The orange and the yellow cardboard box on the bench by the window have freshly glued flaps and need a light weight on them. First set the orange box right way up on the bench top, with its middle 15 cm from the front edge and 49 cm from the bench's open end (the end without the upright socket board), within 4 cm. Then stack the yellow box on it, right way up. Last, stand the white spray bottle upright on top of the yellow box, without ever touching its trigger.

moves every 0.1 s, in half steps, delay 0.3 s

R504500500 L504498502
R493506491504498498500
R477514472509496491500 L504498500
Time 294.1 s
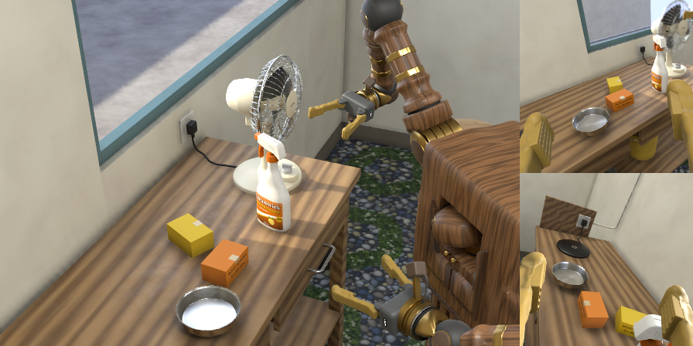C532 R531709645425507434434488574100e567639650 L534707500445507583582489556100e628666424

R454528449516492484500
R433542427524490477500
R418554417529488473500e425488386
R411562411531488468500e417494373
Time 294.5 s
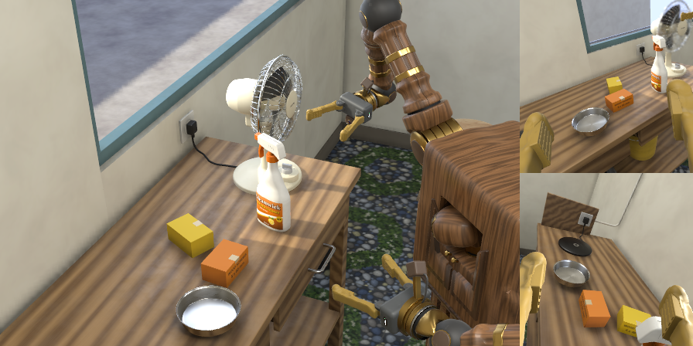C532 R529710643426510433432488573100e566638648 L534706500444507583582489556100e627666424

R408568414531488468500e415506369
R406574418531488468500e417518371
R407580424531488470500e420532376
R406586432531490470500e420544384
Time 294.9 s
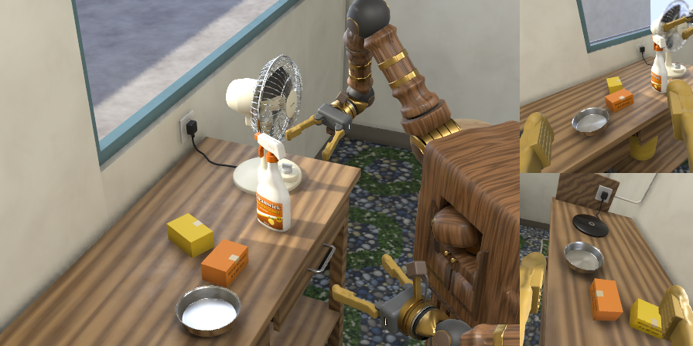C532 R516718630434530431426488566100e557636635 L534707500444507583582489556100e628666424

R405592440529490473500e420556394
R404596449527490473500e419568405
R404602457527490475500e418582417
R405606464526492477500e419592427
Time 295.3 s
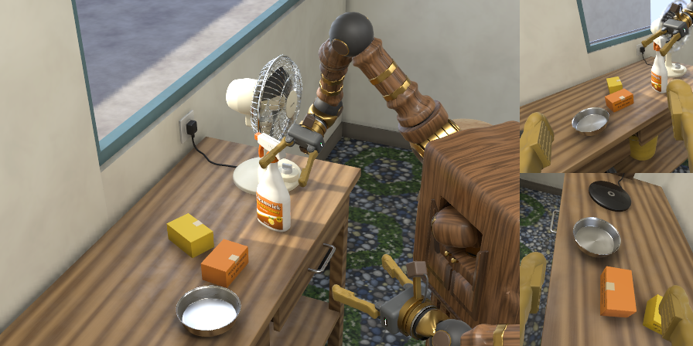C532 R500731618445551434420491559100e546638618 L534707500444507583582489556100e628666424

R406608470526492477500e422602436
R407610474524492477500e425612444
R409612478522492479500e430620452
R415614477522492481500e435628459
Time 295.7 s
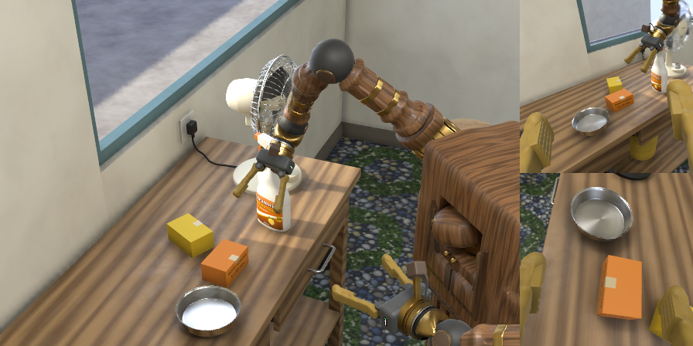C532 R485747611458567439415495553100e535648606 L534706500444507583582489556100e628666424

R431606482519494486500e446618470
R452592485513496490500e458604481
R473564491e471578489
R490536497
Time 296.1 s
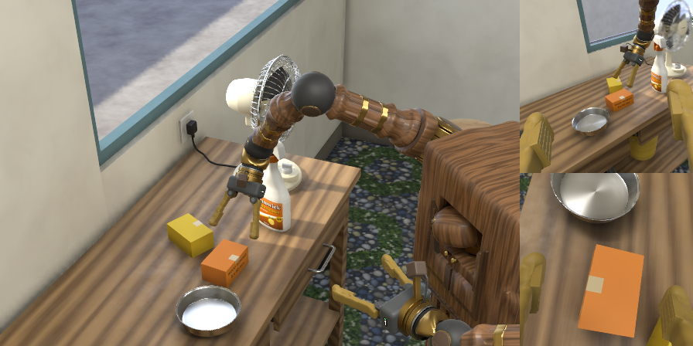C532 R471764608470579446412499548100e525663599 L534707500444507583582489556100e628666424

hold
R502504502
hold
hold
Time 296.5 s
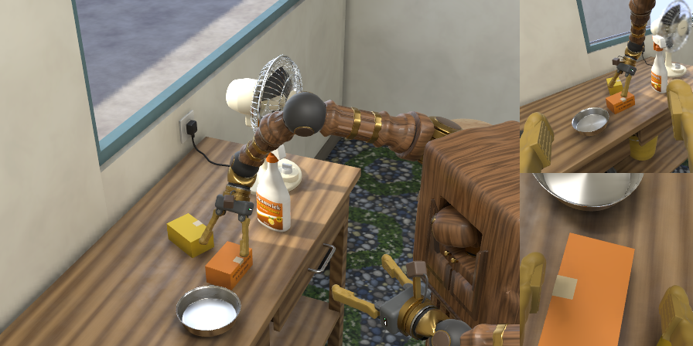C532 R466775606473582449412500547100e520674597 L534707500444507583582489556100e628666424

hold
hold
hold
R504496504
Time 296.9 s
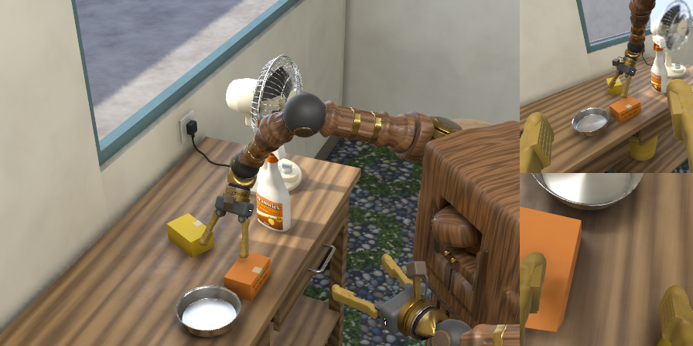C532 R466775606473582449412500547100e520674597 L534707500444507583582489556100e628666424

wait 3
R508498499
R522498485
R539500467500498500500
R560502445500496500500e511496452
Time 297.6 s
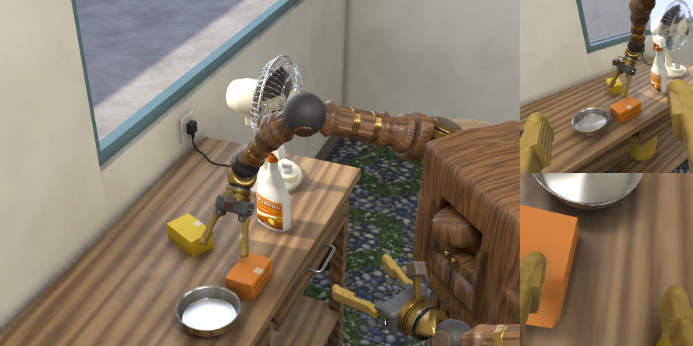C532 R466775606473582449412500547100e520674598 L534707500444507583582489556100e628666424

R575504431500494500500e514494444
R573512435e512502446
R561520449500494500500
R539534467500496498500
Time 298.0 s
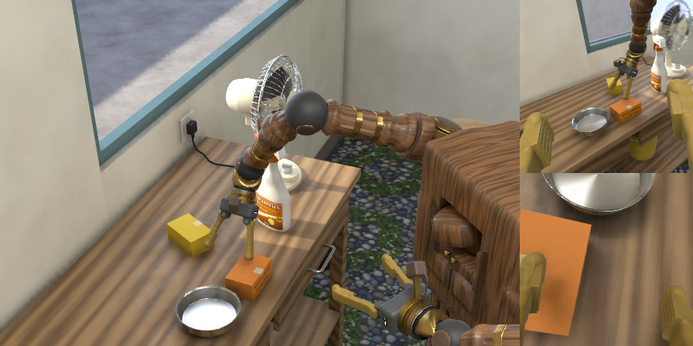C532 R470775602473582449412500547100e522672595 L534706500444507583582489556100e628666424

R520542482
R509548491
R504548496
R504548498
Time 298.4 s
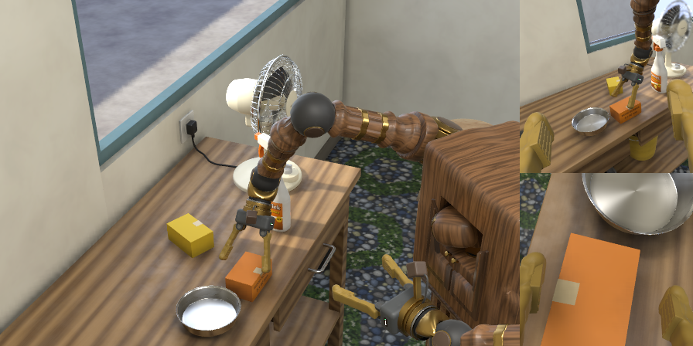C532 R479778593474582448410499544100e524670588 L534706500444507583582489556100e628666424

R502544498500500500493e483556496
R502532500
R504518500500500500460
R504506500500500502465
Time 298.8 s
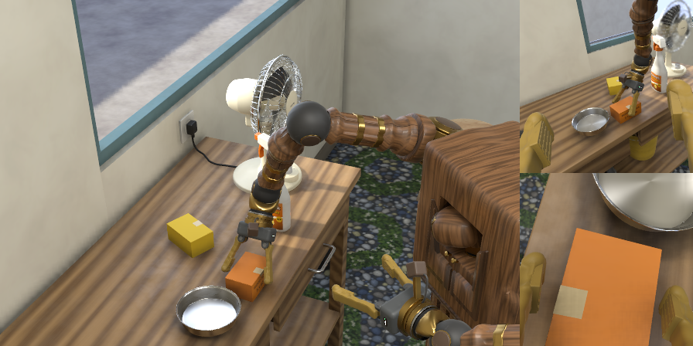C532 R480786591475582448410500544100e521676589 L534707500444507583582489556100e628666424

R504500500
R504498500
R504496500
R504490500
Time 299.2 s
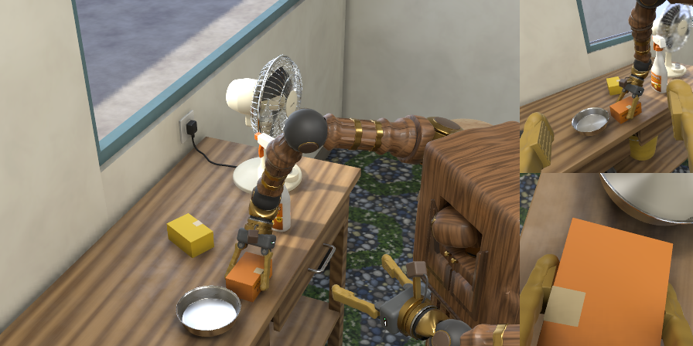C532 R480790591475582448410500544080e520679589 L534706500444507583582489556100e628666424

R504482500
R504468502
R504454502
R504448504
R504446504e509482489
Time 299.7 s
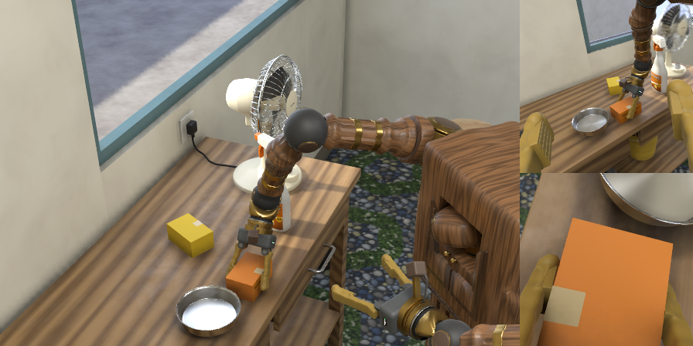C532 R480789591475582448410500544079e521679589 L534707500444507583582489556100e628666424

R504460504
hold
hold
hold
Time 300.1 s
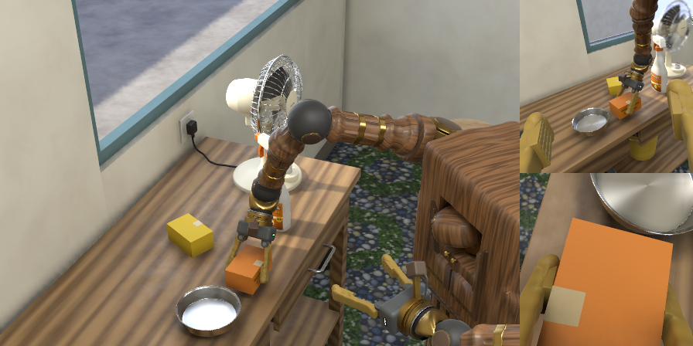C532 R480783591475582448410500544079e523673588 L534707500444507583582489556100e628666424

hold
R503496510500510500500
R502496522500520500500
R502498534500532500500
R501498544500540500500
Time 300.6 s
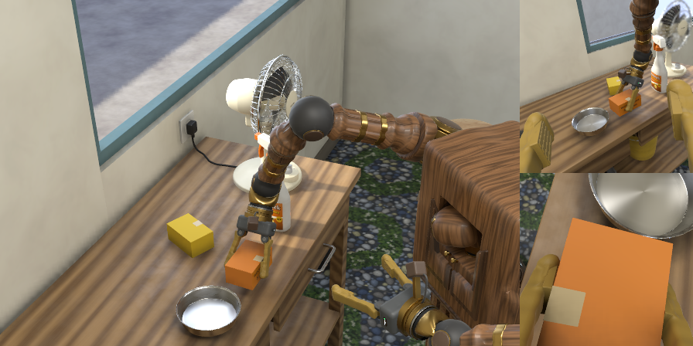C532 R480780591475582448410500544079e523671588 L534707500444507583582489556100e628666424

R500500550500546500500e494510505
R500500552500550498500
R500500554502552500500
R502500554502552500500
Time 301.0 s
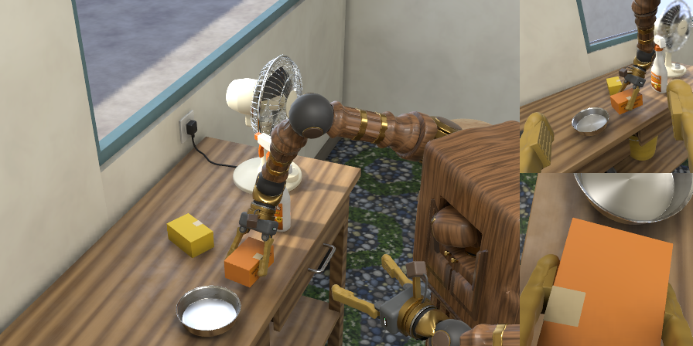C532 R479780595468582452417500556079e523670589 L534707500444507583582489556100e628666424

R502500554502552500500
R502500554500550500500
R502500554500550500500e496514496
R502500554500550500500
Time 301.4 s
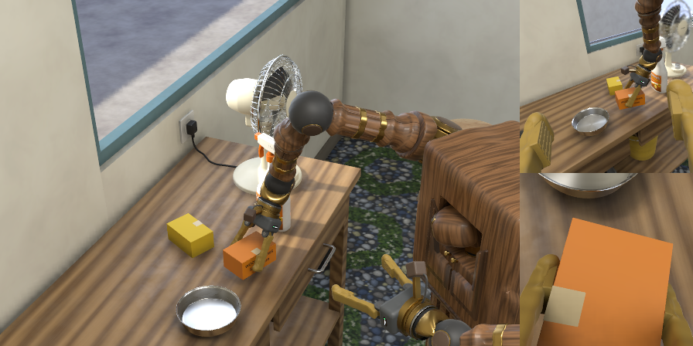C532 R478781603456582463435500576079e523670591 L534707500444507583582489556100e628666424

R504500554500552500500
R502500554500552500500
R502500554500552500500
R504500554500552498500
